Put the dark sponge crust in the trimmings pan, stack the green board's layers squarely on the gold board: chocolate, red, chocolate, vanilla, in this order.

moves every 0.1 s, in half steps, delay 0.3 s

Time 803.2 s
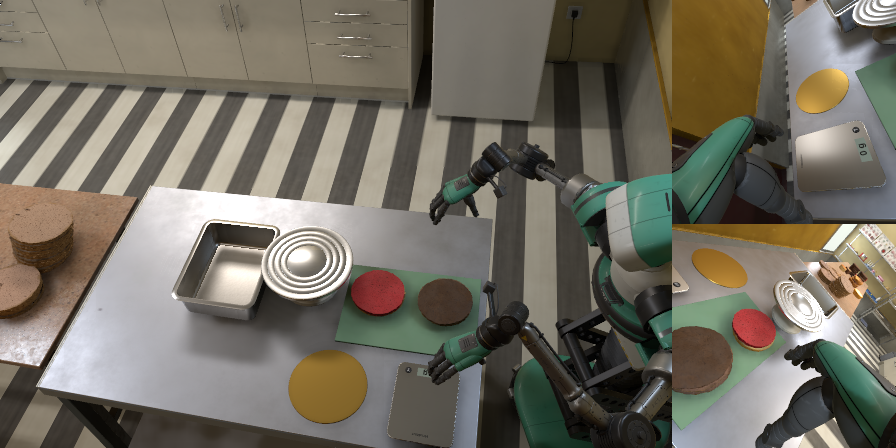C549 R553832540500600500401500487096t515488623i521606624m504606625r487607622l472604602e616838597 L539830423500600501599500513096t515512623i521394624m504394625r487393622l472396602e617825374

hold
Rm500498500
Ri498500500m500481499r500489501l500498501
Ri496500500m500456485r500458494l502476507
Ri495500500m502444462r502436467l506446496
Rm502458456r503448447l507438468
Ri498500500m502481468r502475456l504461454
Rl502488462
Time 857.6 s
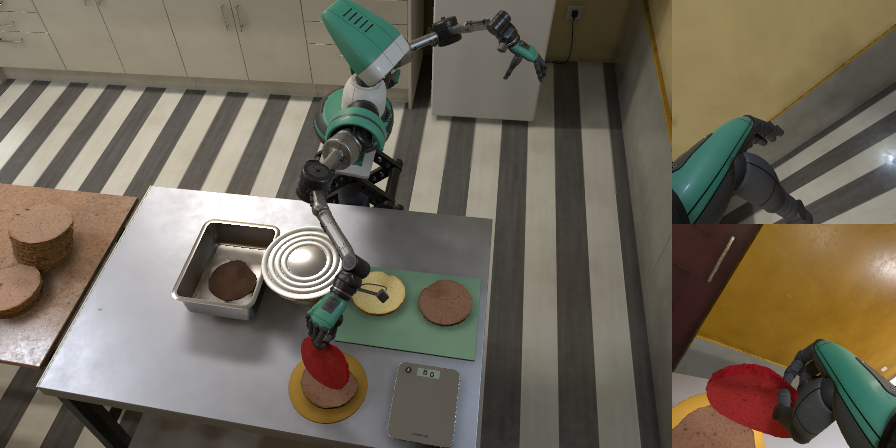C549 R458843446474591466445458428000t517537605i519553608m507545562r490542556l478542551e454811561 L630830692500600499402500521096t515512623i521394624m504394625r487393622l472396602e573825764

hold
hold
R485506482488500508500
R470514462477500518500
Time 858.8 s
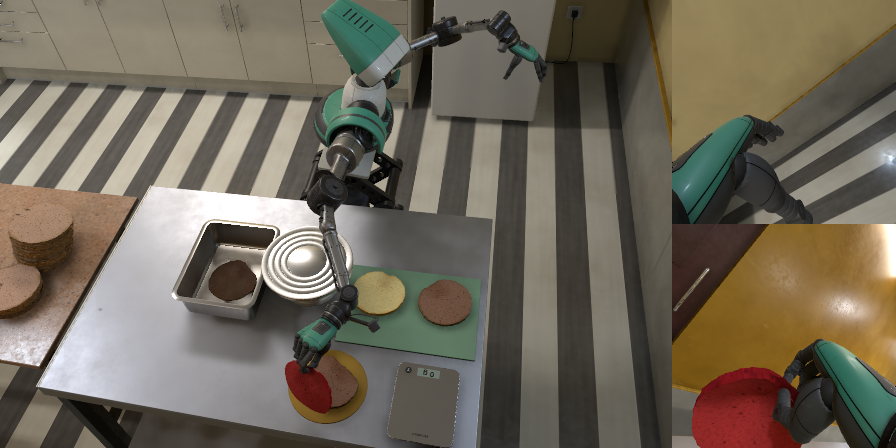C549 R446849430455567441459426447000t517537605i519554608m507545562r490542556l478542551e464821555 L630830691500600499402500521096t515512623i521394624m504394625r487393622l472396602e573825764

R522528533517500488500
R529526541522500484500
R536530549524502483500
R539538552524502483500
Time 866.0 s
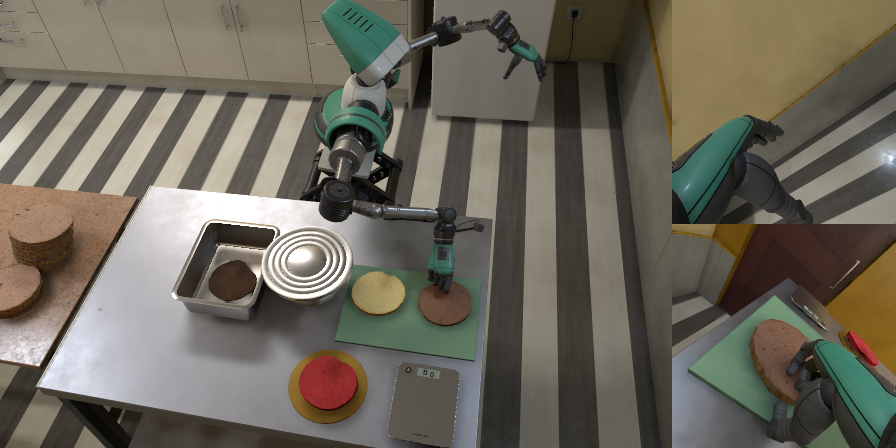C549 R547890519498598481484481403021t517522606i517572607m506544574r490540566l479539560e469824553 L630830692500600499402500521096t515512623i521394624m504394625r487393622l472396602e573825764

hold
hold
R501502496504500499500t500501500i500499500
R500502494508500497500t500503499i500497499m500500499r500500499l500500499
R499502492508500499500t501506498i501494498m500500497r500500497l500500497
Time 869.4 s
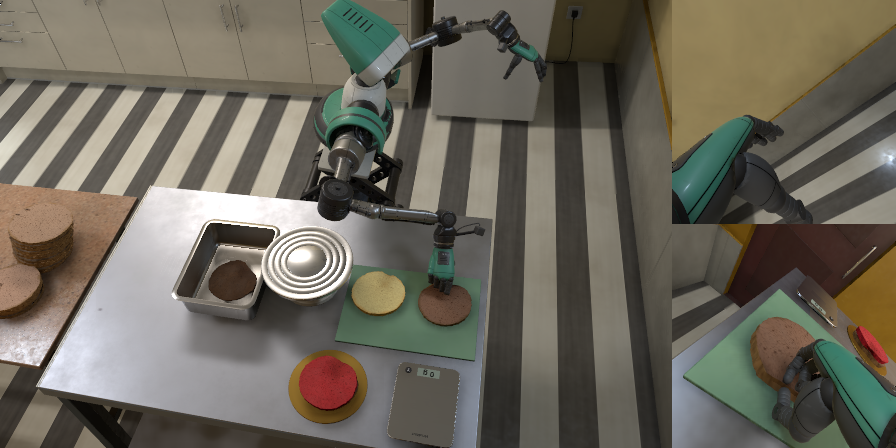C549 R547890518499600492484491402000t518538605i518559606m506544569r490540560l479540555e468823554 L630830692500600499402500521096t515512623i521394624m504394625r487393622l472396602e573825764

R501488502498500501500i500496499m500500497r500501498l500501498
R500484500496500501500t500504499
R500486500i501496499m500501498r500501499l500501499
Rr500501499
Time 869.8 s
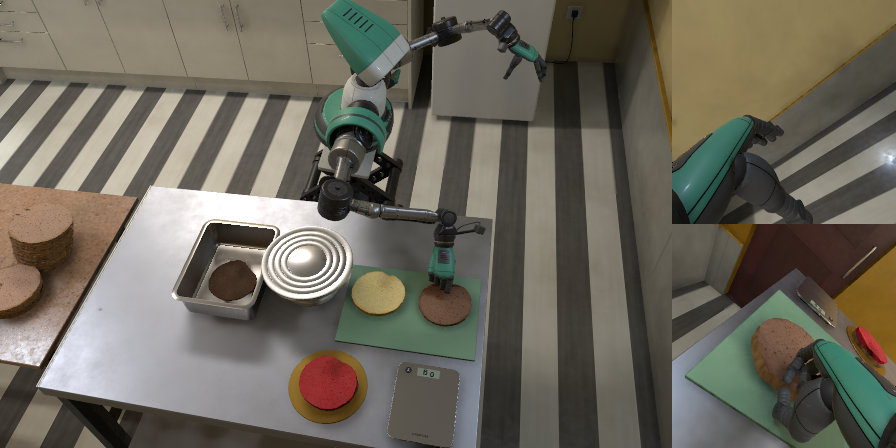C549 R547888518499600491484491402000t518538605i519557606m506544565r490541558l478541552e468823554 L630830692500600499402500521096t515512623i521394624m504394625r487393622l472396602e573825764

Rt501504498i501495498
Rr499501499
R498498501
R497490499497500499500t500504498
R496480495496500499500
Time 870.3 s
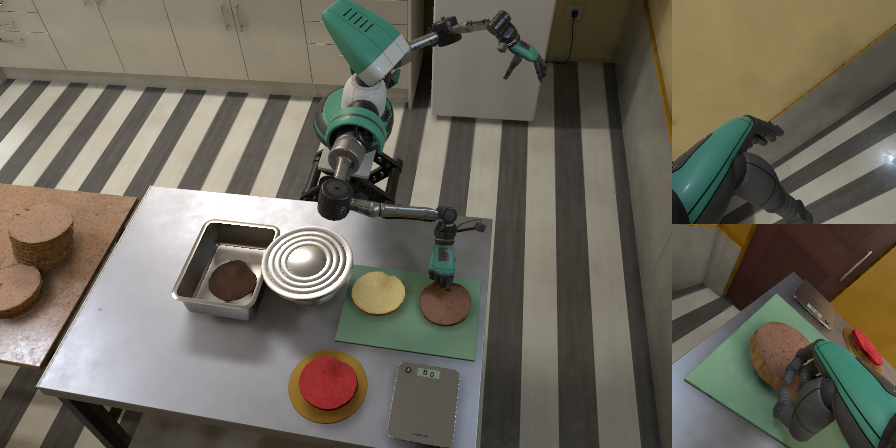C549 R547886518498599490484490402000t518539605i519556607m506545563r490542556l478542551e468822554 L630830692500600499402500521096t515512623i521394624m504394625r487393622l472396602e573825764

R496464487494500500500r500501500
R494450481490502501500
R490436472486502503500
R490426463482500504500t501505498
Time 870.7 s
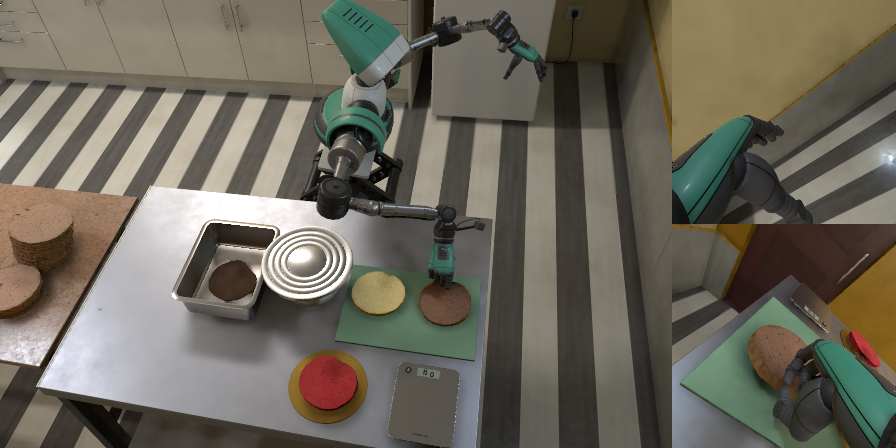C549 R546884517499599488484488402000t518539605i519556607m506545563r490543556l478542551e467822554 L630830692500600499402500521096t515512623i521394624m504394625r487393622l472396602e573825764

R490420451480500505500
R490422444480500503500
R486424439478500503500i501495498
R481426437480502503500
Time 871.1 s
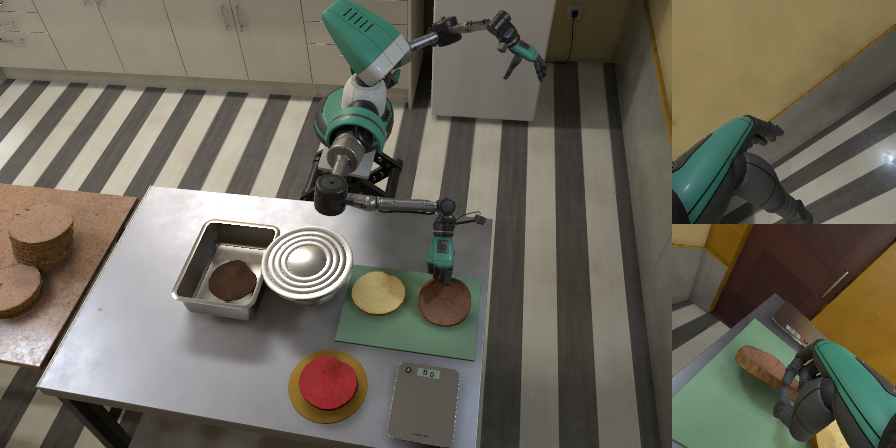C549 R544868509496597476484475404000t518540605i519556607m506545563r490543556l478542551e465818555 L630830692500600499402500521096t515512623i521394624m504394625r487393622l472396602e573825764

R468434437484504503500e489488506
R456440439486506503500e482486508
R442446440490508501500
R428452444494512502500
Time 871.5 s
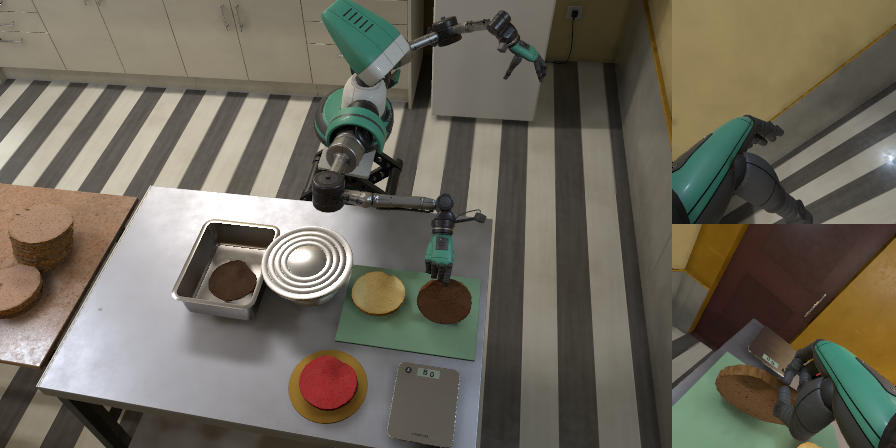C549 R541854497494593464484464408000t518540605i519556607m506545563r490543556l478542551e464816556 L630830692500600499402500521096t515512623i521394624m504394625r487393622l472396602e573825764

R416460446496514501500
R408466447498516501500
R402472447498518501500
R402474447500518500500e473486520
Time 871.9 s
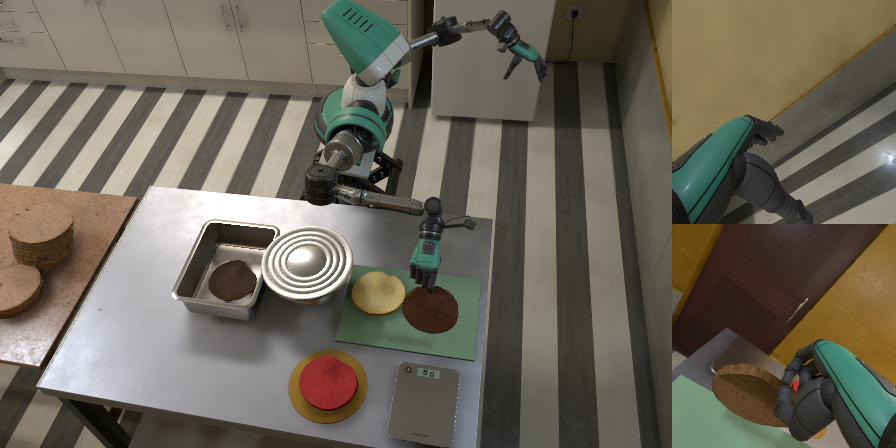C549 R527843484490591460478458412000t518540605i519556607m506545563r490543556l478542551e459811558 L630830692500600499402500521096t515512623i521394624m504394625r487393622l472396602e573825764

R402478447500516500500e477492514
R402482447500516500500e482496510
R401482445498518501500
R401488445498518501500
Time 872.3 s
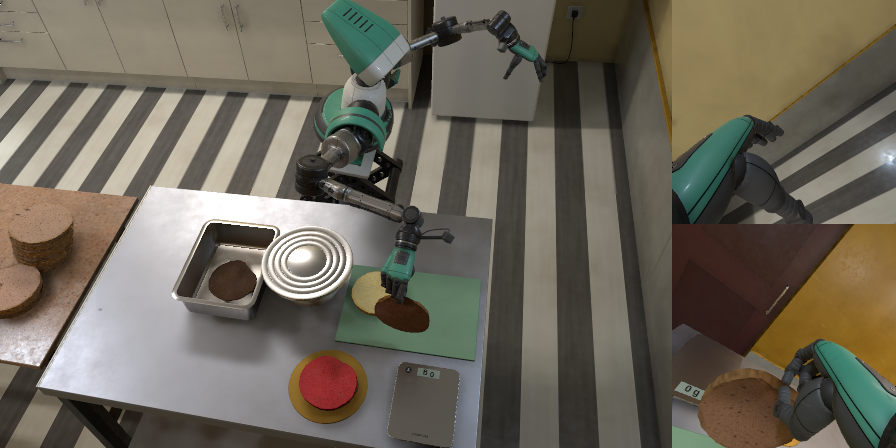C549 R504838471485591461466458416000t518540605i519556607m506545563r490543556l478542551e452806564 L630831692500600499402500521096t515512623i521394624m504394625r487393622l472396602e573825764

R401492445498518501500
R402496447498516501500
R407502449498516501500
R412506452500516500500
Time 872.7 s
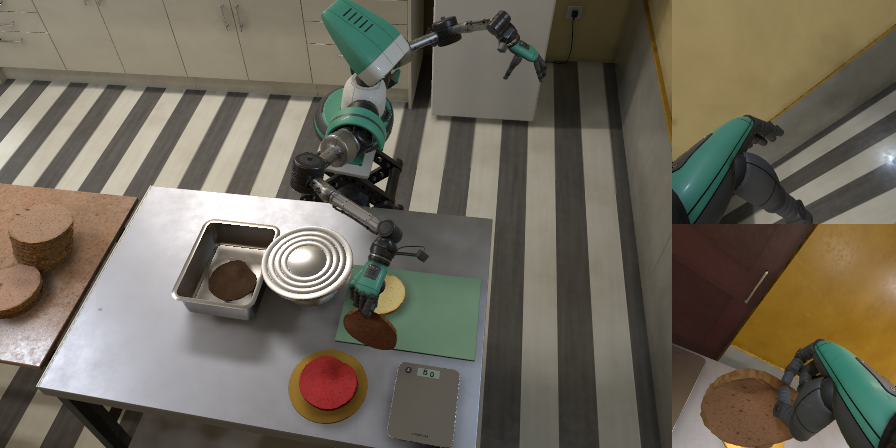C549 R485835461481591463457458420000t518540605i519556607m506545563r490543556l478542551e450805565 L630830692500600499402500521096t515512623i521394624m504394625r487393622l472396602e573825764

R427510459501512502500e514522485
R443512469499510503500
R461510477498508501500
R474506486
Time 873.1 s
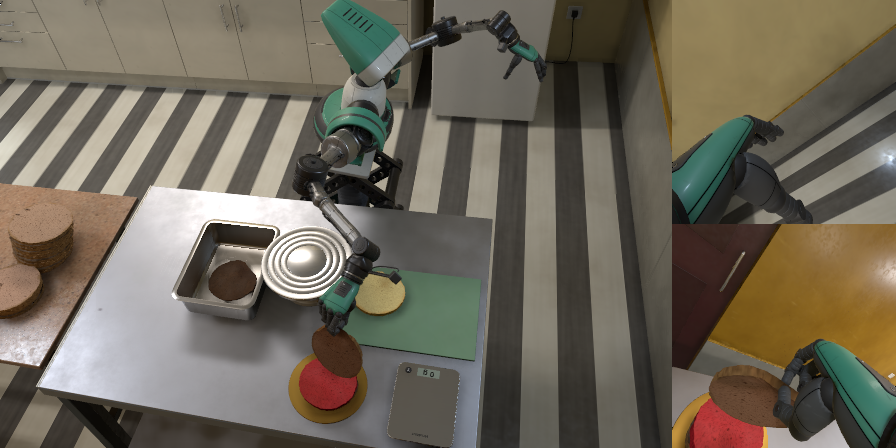C549 R465836450476591466448458426000t518540605i519556607m506545563r490543556l478542551e452806563 L630830692500600499402500521096t515512623i521394624m504394625r487393622l472396602e573825764

R489504493
hold
hold
hold
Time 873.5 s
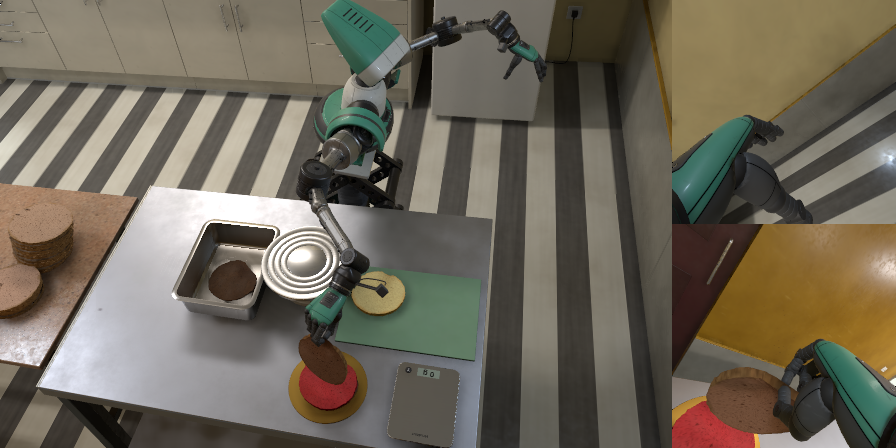C549 R458838446475591466445458428000t518540605i519556607m506545563r490543556l478542551e454810561 L630830692500600499402500521096t515512623i521394624m504394625r487393622l472396602e573825764

hold
hold
R498496501
hold
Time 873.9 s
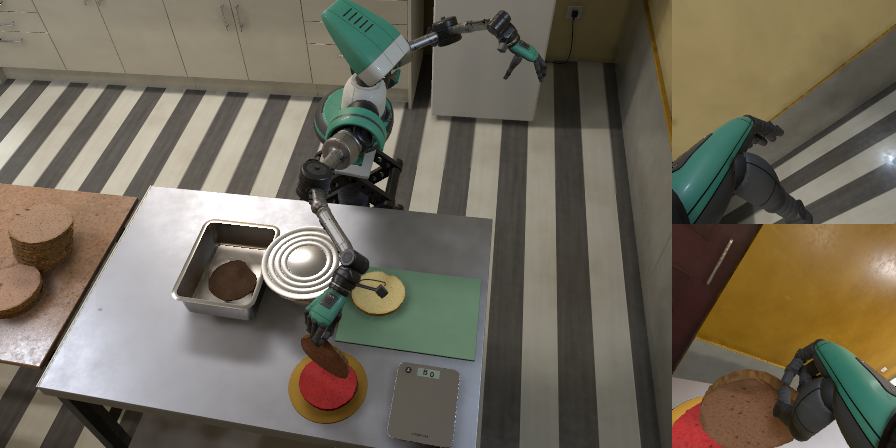C549 R458839446475591466445458428000t518540605i519556607m506545563r490543556l478542551e454810561 L630830692500600499402500521096t515512623i521394624m504394625r487393622l472396602e573825764

hold
hold
hold
hold
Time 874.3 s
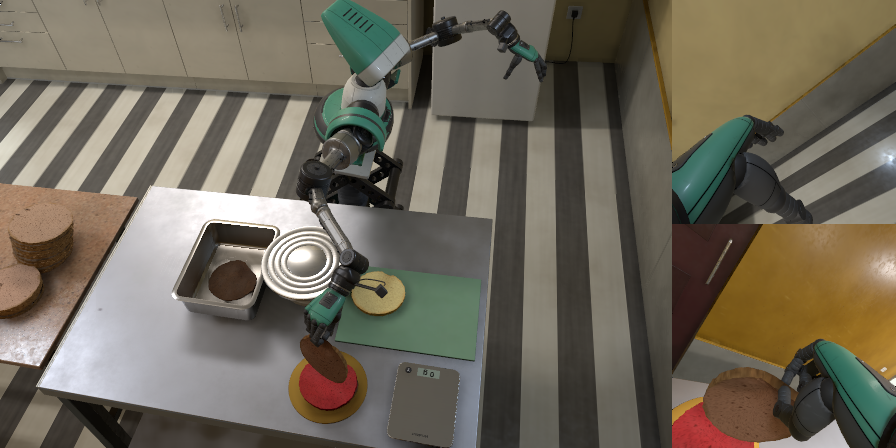C549 R457838446475591466445458428000t518540605i519556607m506545563r490543556l478542551e454810561 L630830692500600499402500521096t515512623i521394624m504394625r487393622l472396602e573825764

hold
hold
hold
hold
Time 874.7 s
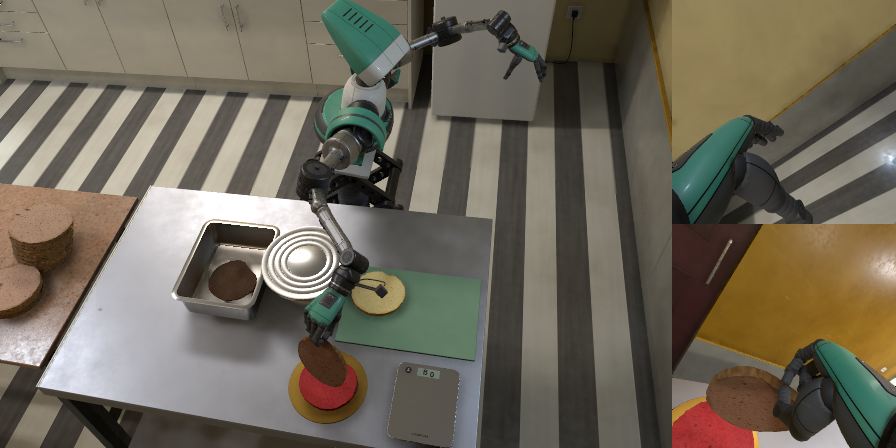C549 R458838446475591466445458428000t518540605i519556607m506545563r490543556l478542551e454810561 L630830692500600499402500521096t515512623i521394624m504394625r487393622l472396602e573825764

hold
hold
hold
hold
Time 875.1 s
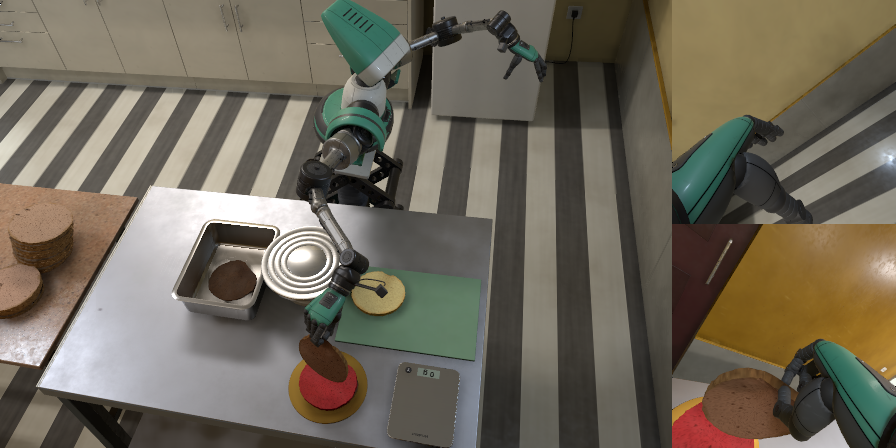C549 R458838446475591466445458428000t518540605i519556607m506545563r490543556l478542551e454810561 L630830692500600499402500521096t515512623i521394624m504394625r487393622l472396602e573825764

hold
hold
hold
R485506482488500508500
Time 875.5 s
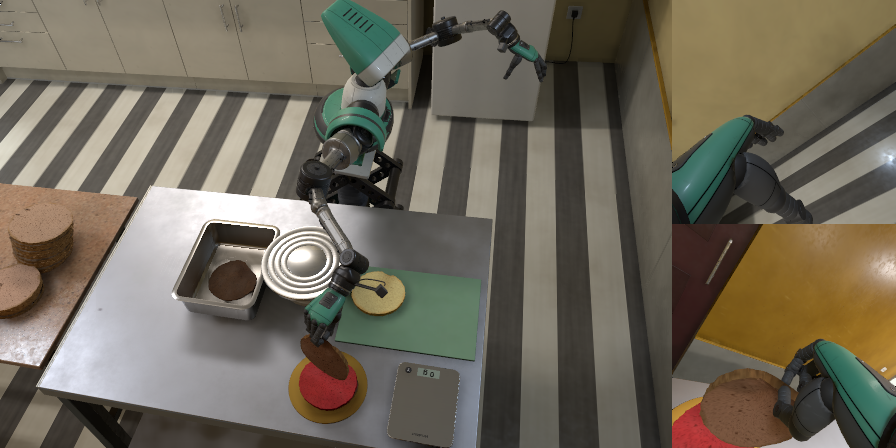C549 R458838446475591466445458428000t518540605i519556607m506545563r490543556l478542551e454810561 L630830692500600499402500521096t515512623i521394624m504394625r487393622l472396602e573825764

R473514463477500518500
R465520453472500522500
R464520451470500523500
R464520451470500523500
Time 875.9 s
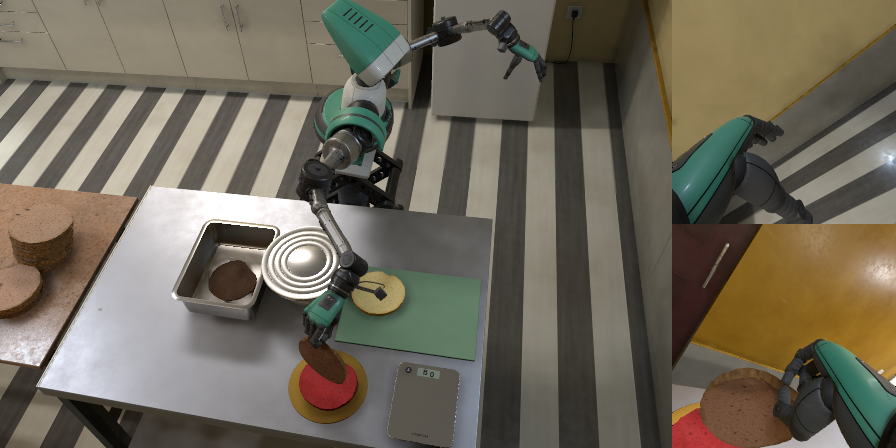C549 R455839443471588461447452431000t518540605i519556607m506545563r490543556l478542551e454810561 L630830692500600499402500521096t515512623i521394624m504394625r487393622l472396602e573825764

R468520456474500522500
R479524475484500514500e531526485
R494528496493500504500e519502494
R504530513503500497500e500488500
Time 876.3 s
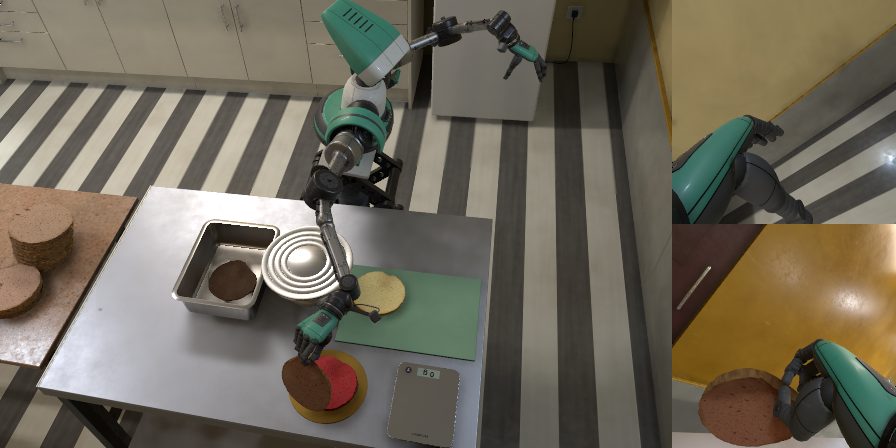C549 R447843432457572445456430443000t518540605i519556607m506545563r490543556l478542551e460816557 L630830692500600499402500521096t515512623i521394624m504394625r487393622l472396602e573825764

R514532523509500490500
R522528533516502486500
R531528540520502485500
R535530547522500484500
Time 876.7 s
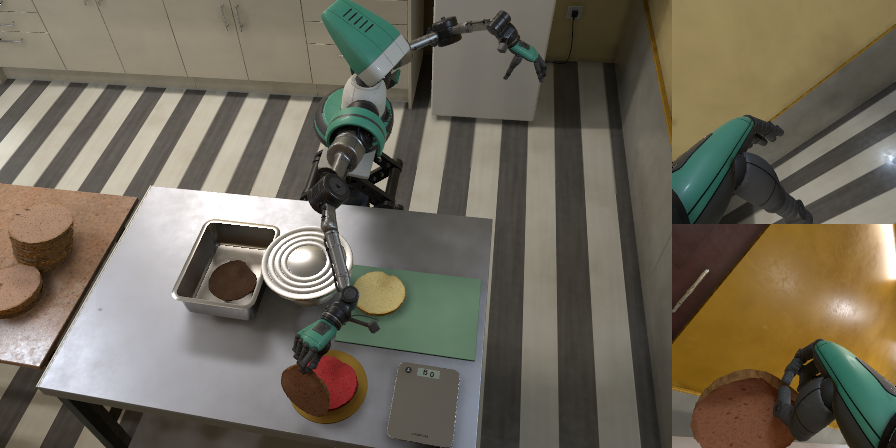C549 R447849432456569443458428445000t518540605i519556607m506545563r490543556l478542551e464818555 L630831692500600499402500521096t515512623i521394624m504394625r487393622l472396602e573825764

R539538552523500482500
R537548553523500482500
R535554547524500483500
R530558538524500483500
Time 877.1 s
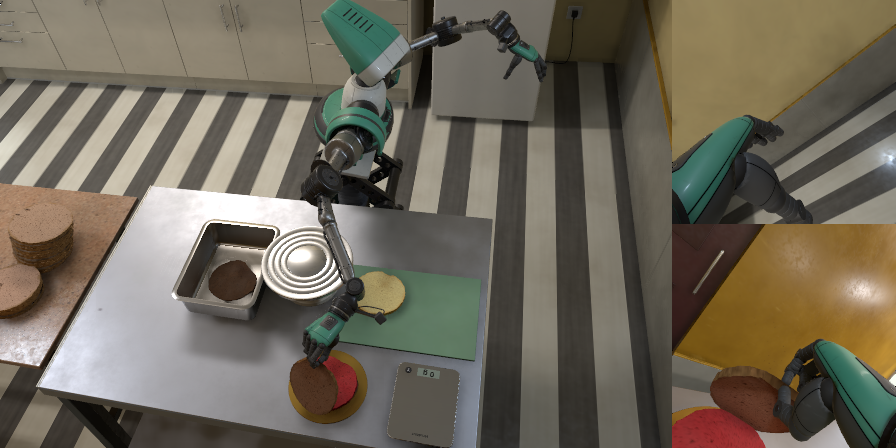C549 R454856441464581453450441436000t518540605i519556607m506545563r490543556l478542551e459812558 L630830692500600499402500521096t515512623i521394624m504394625r487393622l472396602e573825764

R523560530524502483500e493514498
R517558524521502482500
R512552517520500485500
R508542510517500488500
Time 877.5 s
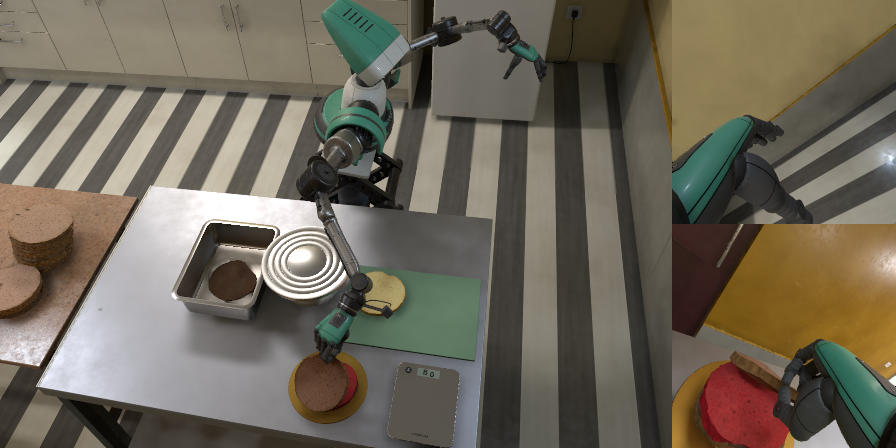C549 R461869450475591468444459428000t518540605i519556607m506545563r490543556l478542551e456809560 L630830692500600499402500521096t515512623i521394624m504394625r487393622l472396602e573825764

R504534505512500492500
R501518504507500496500
hold
hold
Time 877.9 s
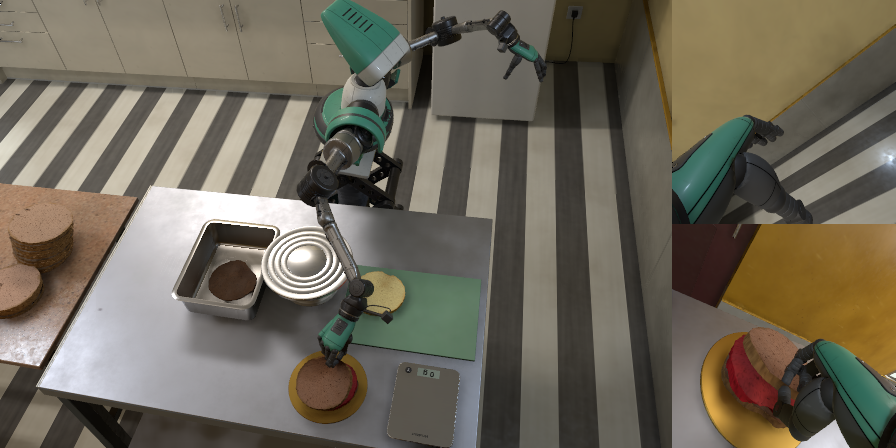C549 R464879454485597481441475424000t518540605i519556607m506545563r490543556l478542551e456813559 L630830692500600499402500521096t515512623i521394624m504394625r487393622l472396602e573825764

R500498500
R499496498
R499488496494500502500
R496474495489498506500
R493460492487498511500
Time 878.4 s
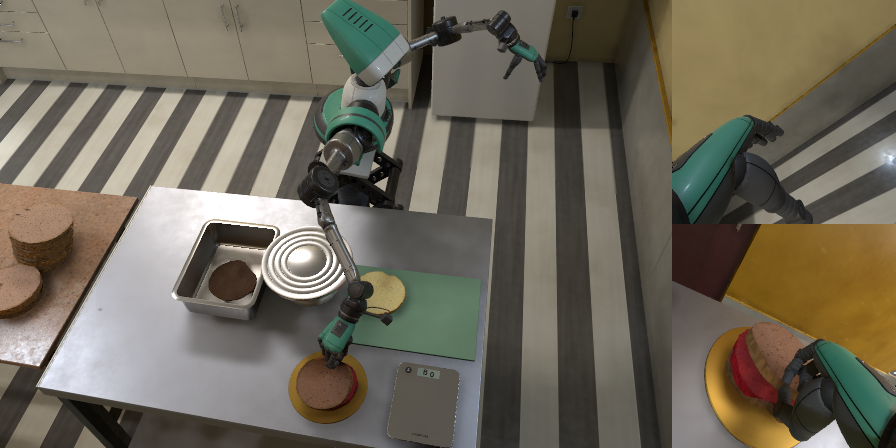C549 R464881454486597483440478423000t518540605i519556607m506545563r490543556l478542551e457814559 L630830692500600499402500521096t515512623i521394624m504394625r487393622l472396602e573825764

R490448489483500512500
R487442481480500515500
R480438473478500516500
R473438463479500518500e504504499
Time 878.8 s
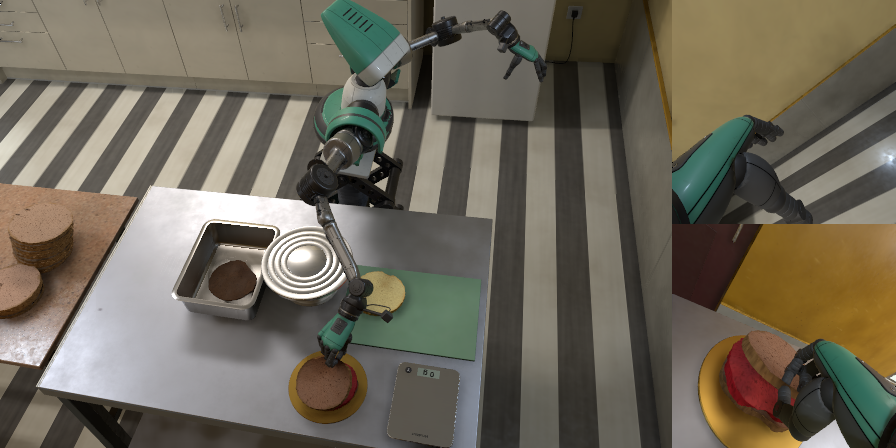C549 R463876453482596476442470424000t518540605i519556607m506545563r490543556l478542551e456812559 L630830692500600499402500521096t515512623i521394624m504394625r487393622l472396602e573825764

R466440457477500518500
R462448451476500517500
R462452450476498517500
R464452451477498518500
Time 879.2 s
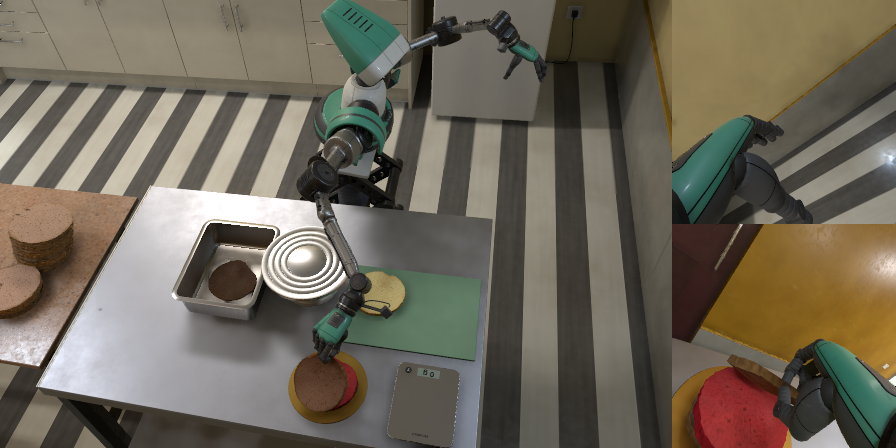C549 R459863447471588463446453430000t518540605i519556607m506545563r490543556l478542551e457810560 L630830692500600499402500521096t515512623i521394624m504394625r487393622l472396602e573825764

R468448456479500518500
R474452467479500513500
R480460477483500512500
R489464485
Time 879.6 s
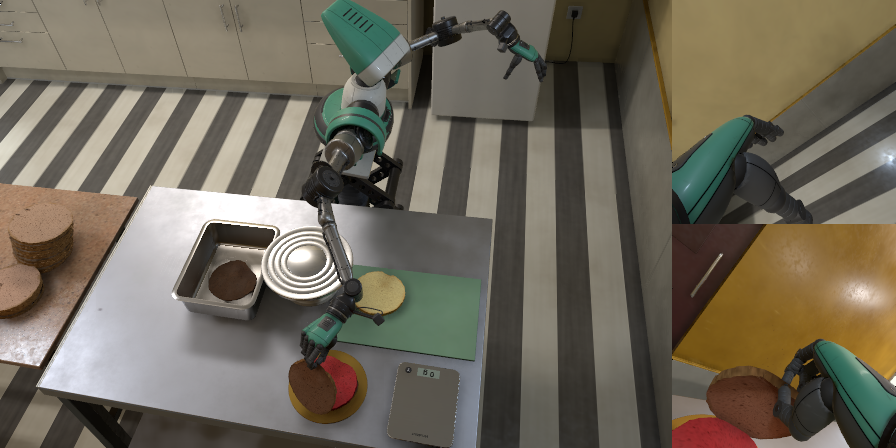C549 R450852436461577449454436439000t518540605i519556607m506545563r490543556l478542551e460814557 L630830692500600499402500521096t515512623i521394624m504394625r487393622l472396602e573825764

R496468493
R503480501
R504492507
R505506509
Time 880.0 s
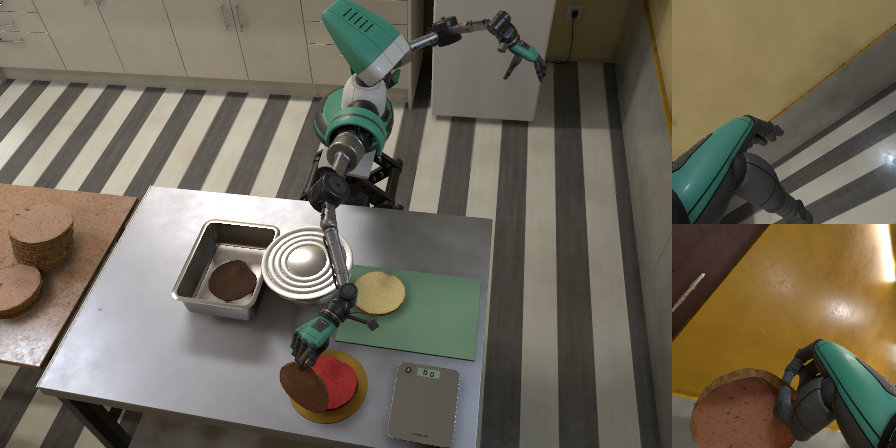C549 R446843430455567442459426447000t518540605i519556607m506545563r490543556l478542551e464817555 L630830692500600499402500521096t515512623i521394624m504394625r487393622l472396602e573825764

R505512509
R504512505
R503514501
R503522501
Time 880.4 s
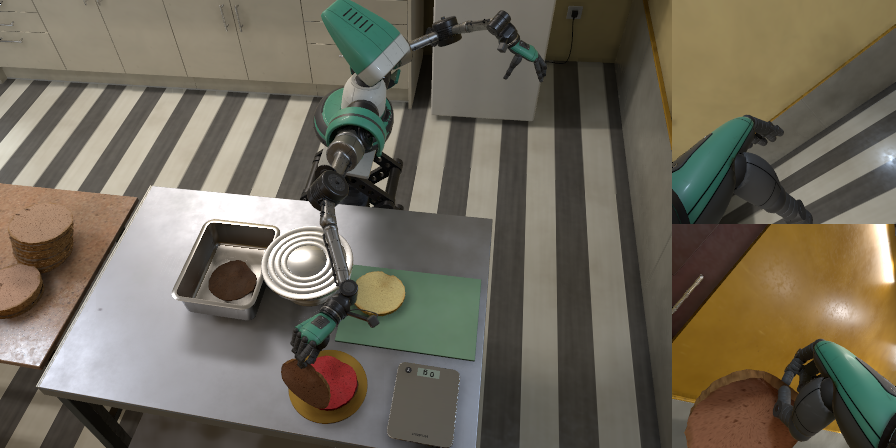C549 R446841431455567441459426447000t518540605i519556607m506545563r490543556l478542551e463816556 L630830692500600499402500521096t515512623i521394624m504394625r487393622l472396602e573825764

R504528505
R508530512505500496500
R513530521511500490500
R522528533516500486500
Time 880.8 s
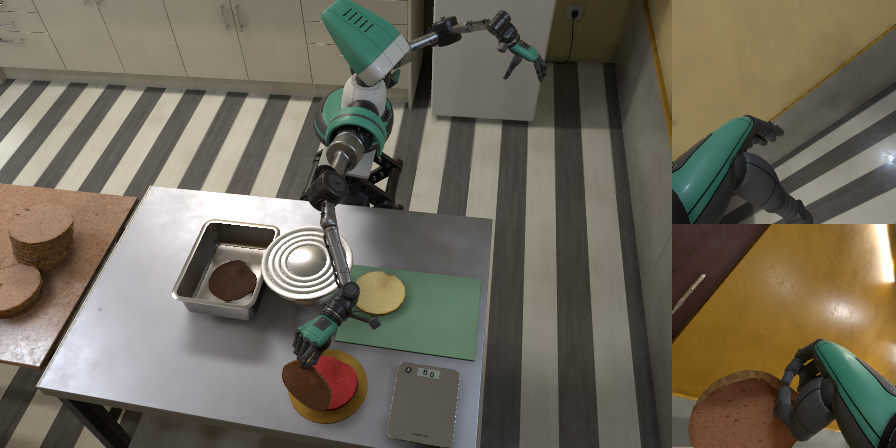C549 R447846431455567441459426447000t518540605i519556607m506545563r490543556l478542551e463816556 L630830692500600499402500521096t515512623i521394624m504394625r487393622l472396602e573825764

R529528541520500485500e474476515
R535530547522500484500
R539538552524500483500
R538548550524502483500
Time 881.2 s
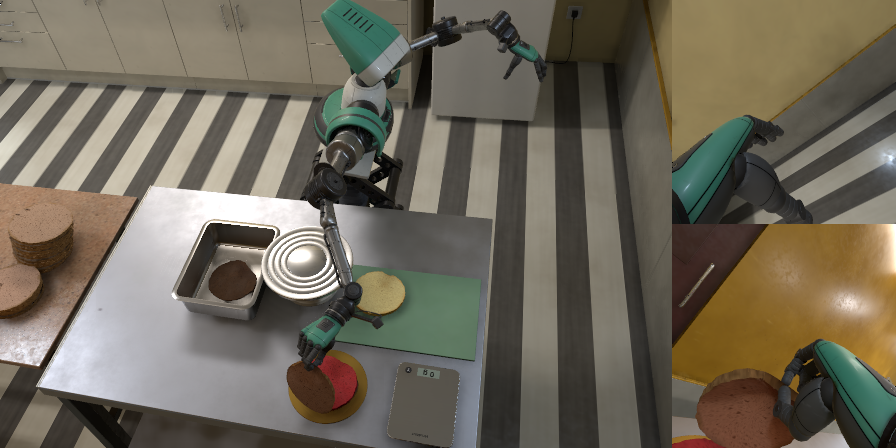C549 R450852436459573446455432442000t518540605i519556607m506545563r490543556l478542551e461813557 L630830692500600499402500521096t515512623i521394624m504394625r487393622l472396602e573825764

R535556547523502482500
R528560539523500482500
R524560532523500482500
R518558523522500484500
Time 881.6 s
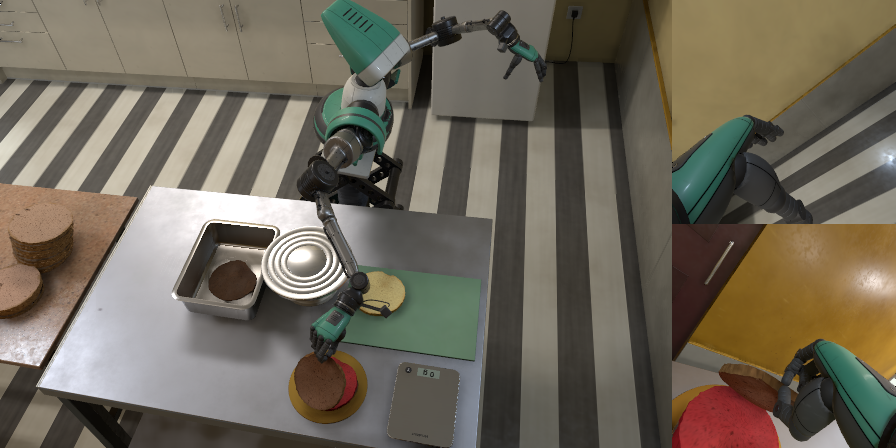C549 R458860446468585459448448432000t518540605i519556607m506545563r490543556l478542551e457809560 L630830692500600499402500521096t515512623i521394624m504394625r487393622l472396602e573825764

R512554517520500485500
R508542510515500489500
R504530505512500492500e499518496
R501518502507500496500
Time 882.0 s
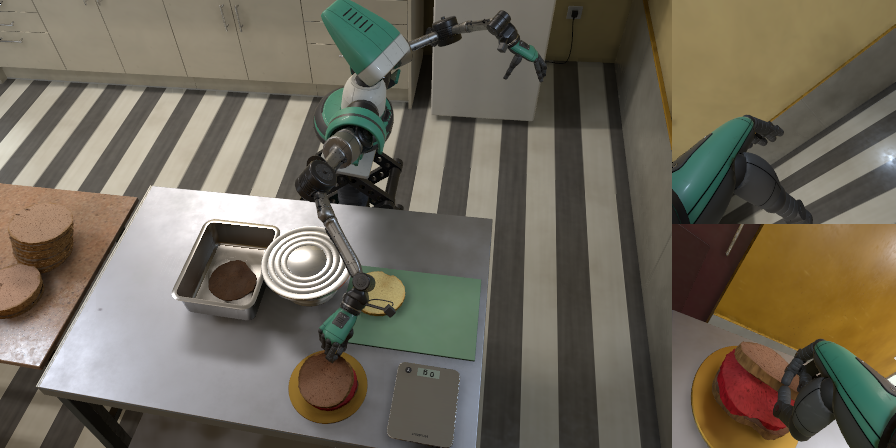C549 R464874454480594473442467425000t518540605i519556607m506545563r490543556l478542551e456810560 L630830692500600499402500521096t515512623i521394624m504394625r487393622l472396602e573825764

R501506502
hold
hold
hold
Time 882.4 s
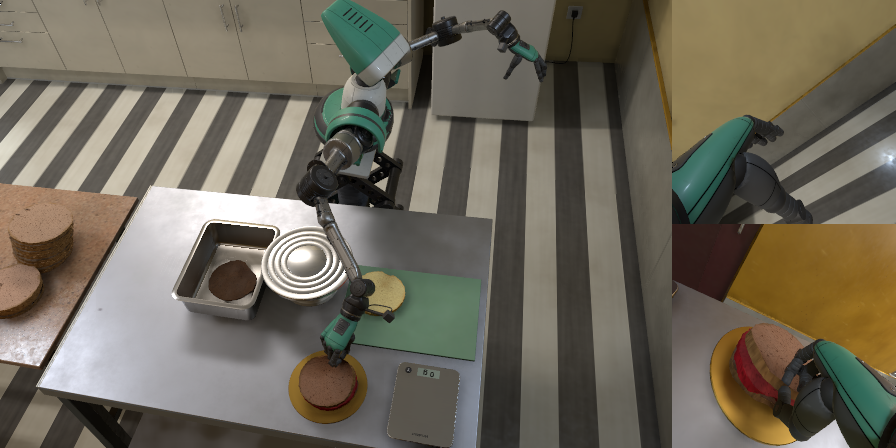C549 R466881456486597482441477423000t518540605i519556607m506545563r490543556l478542551e456813559 L630830692500600499402500521096t515512623i521394624m504394625r487393622l472396602e573825764

R499498503t500499500i500500499m500499502r500499502l500499501
Rt499490502i498509500m500500506r500499503l501497503
R501498504t499484502i498516500m500499510r500498508l501498507
R504498505t499484501i498515501m500499509r500498507
R504494507m500500505
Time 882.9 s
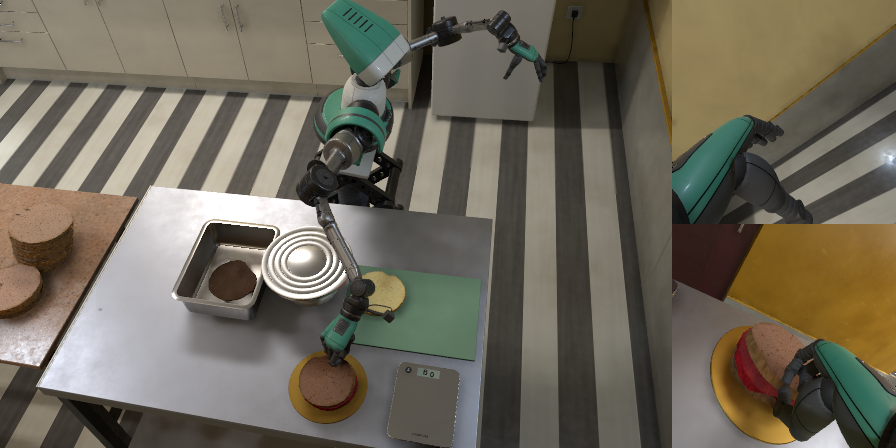C549 R466881456486597482441477423000t518540605i519556607m506545563r490543556l478542551e456813559 L630830692500600499402500521096t515512623i521394624m504394625r487393622l472396602e573825764

R504486507m500500502r500499503l500500502
R504474507
R504458505
R503450503
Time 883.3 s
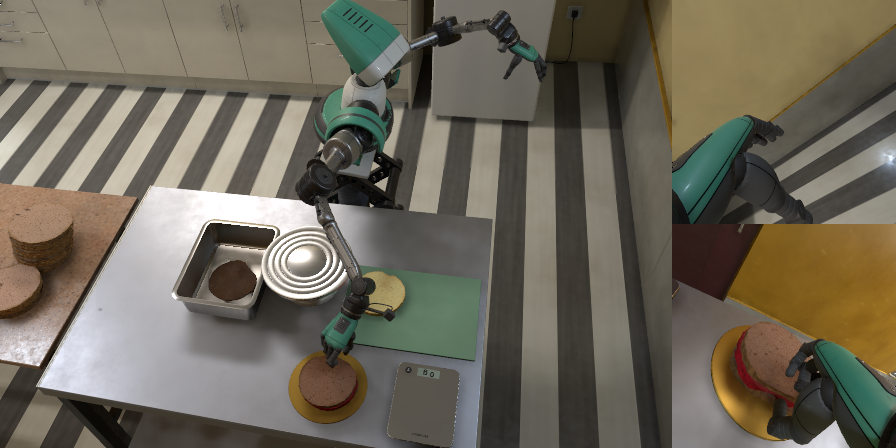C549 R466880457486597482441477423019t517523607i517571608m506543573r490540564l479539558e455812560 L630830692500600499402500521096t515512623i521394624m504394625r487393622l472396602e573825764

R508462512
R517480526502502499500
R532496550
R545502569e479478520
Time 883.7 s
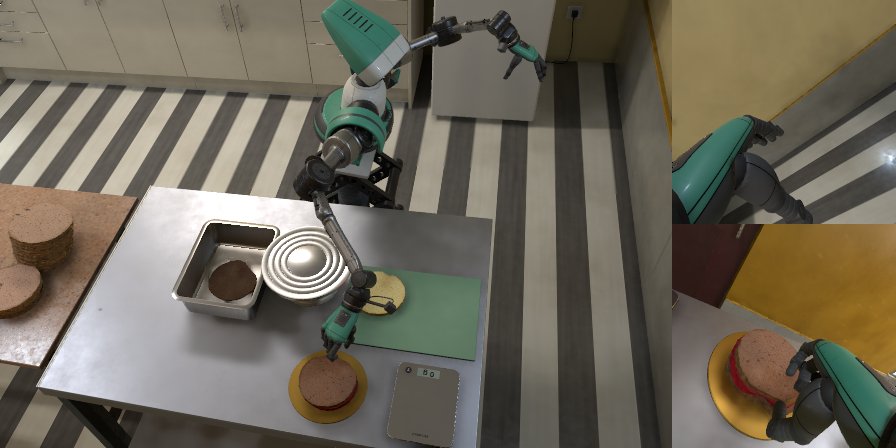C549 R467872458486597482441477423021t517522607i517572608m506544574r490540566l478539559e453808562 L630830692500600499402500521096t515512623i521394624m504394625r487393622l472396602e573825764

R553506583501502497500
R557510588501504497500
R558510590502504499500
R558512590
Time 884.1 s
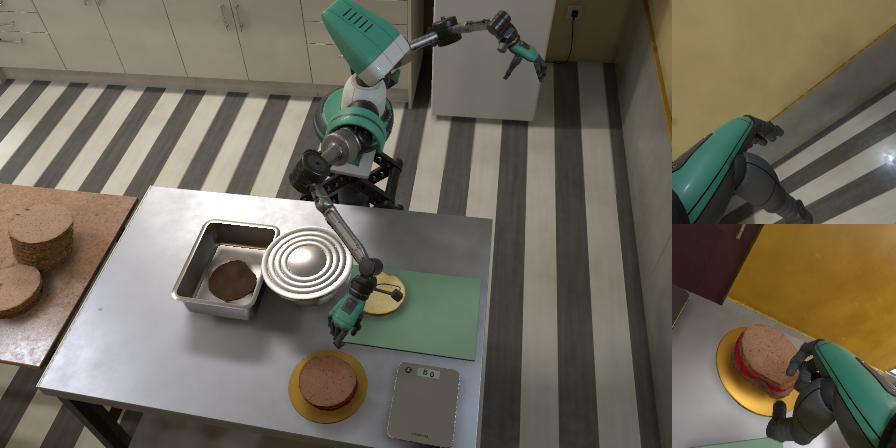C549 R475871470486597482440478423021t517522607i517572608m506544574r490540566l478539559e450803566 L630830692500600499402500521096t515512623i521394624m504394625r487393622l472396602e573825764

R558512590504504499500e497496505
R558512590e500502500
R560514590e504506494
R560516590501502497500
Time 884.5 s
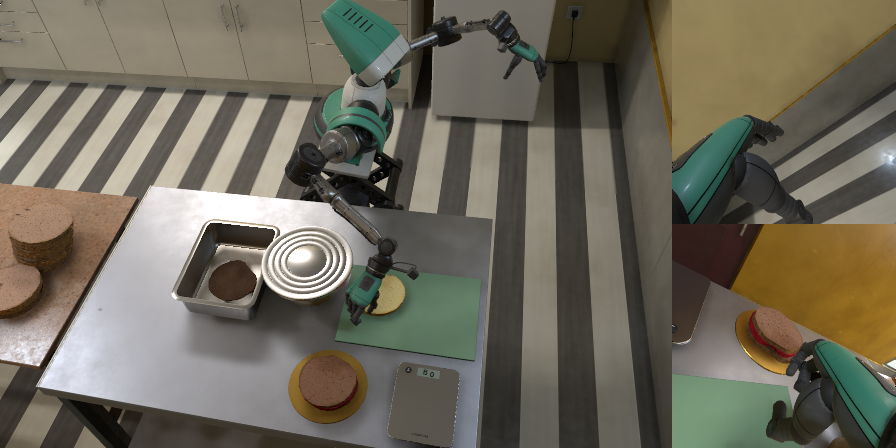C549 R485873486486598483438478424021t517522607i517572608m506544574r490540566l478539559e449800568 L630830692500600499402500521096t515512623i521394624m504394625r487393622l472396602e573825764

R558520590503504497500
R557522586504504499500
R552526579
R546532569502502499500
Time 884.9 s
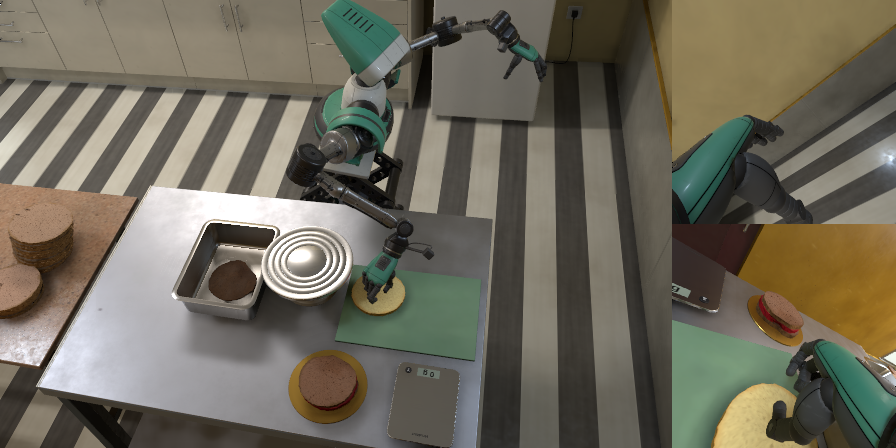C549 R498875505487598484437479425021t517522607i517572608m506544574r490540566l478539559e450800567 L630830692500600499402500521096t515512623i521394624m504394625r487393622l472396602e573825764

R531530549
R517526526502502499500
R506514511
hold
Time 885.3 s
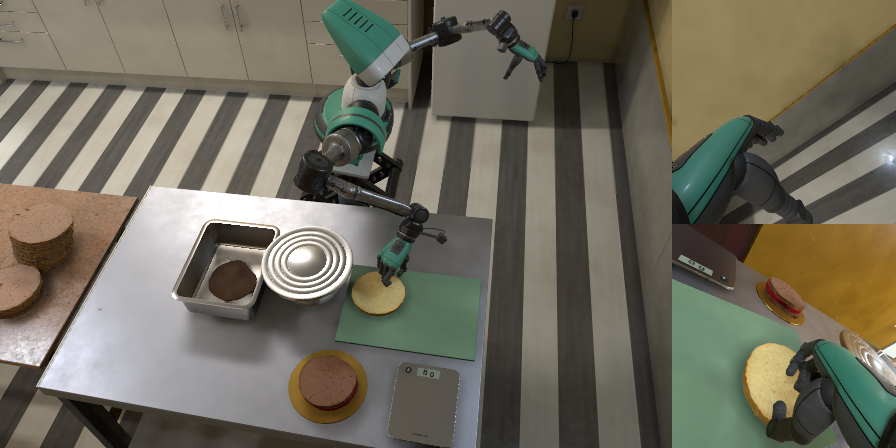C549 R508880522487598485435480427021t517522607i517572608m506544574r490540566l478539559e455804563 L630830692500600499402500521096t515512623i521394624m504394625r487393622l472396602e573825764

R500500500
hold
hold
hold
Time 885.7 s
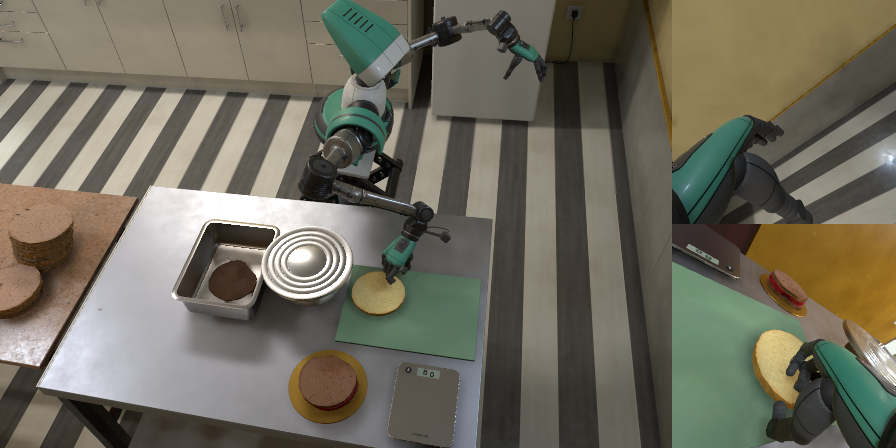C549 R511884525487598486434481427021t517522607i517572608m506544574r490540566l478539559e457807561 L630830692500600499402500521096t515512623i521394624m504394625r487393622l472396602e573825764

R498502501
R495504504
R493506504
R495508504e494504500
R495510504
R495510504
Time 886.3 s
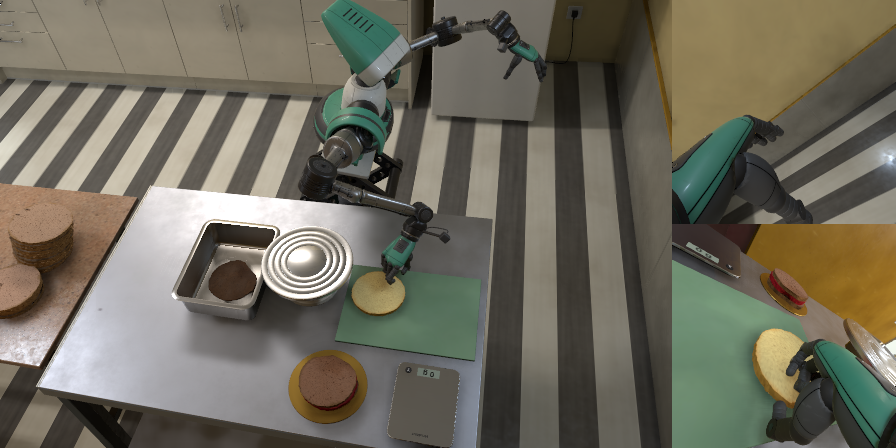C549 R510885526487598486434481427021t517522607i517572608m506544574r490540566l478539559e457807561 L630830692500600499402500521096t515512623i521394624m504394625r487393622l472396602e573825764

R493508504
R493508504
R492508503
R494508500
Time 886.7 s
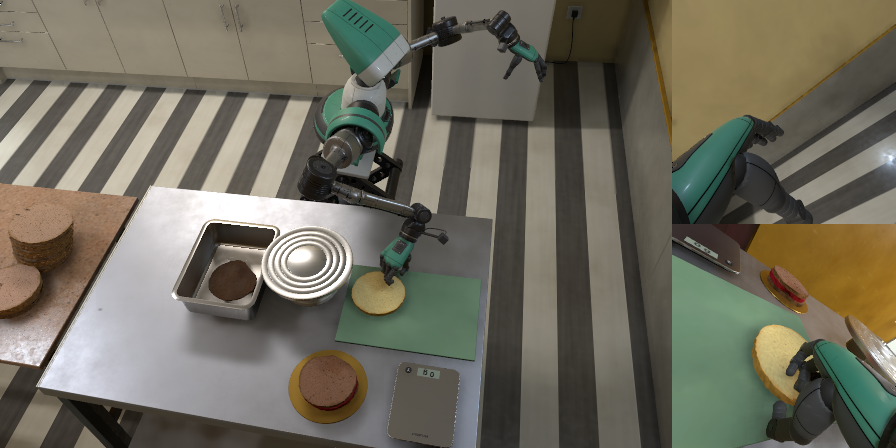C549 R509887527487598486434481427021t517522607i517572608m506544574r490540566l478539559e456807561 L630830692500600499402500521096t515512623i521394624m504394625r487393622l472396602e573825764

R494506500
R492506501
R491508499
R491510499
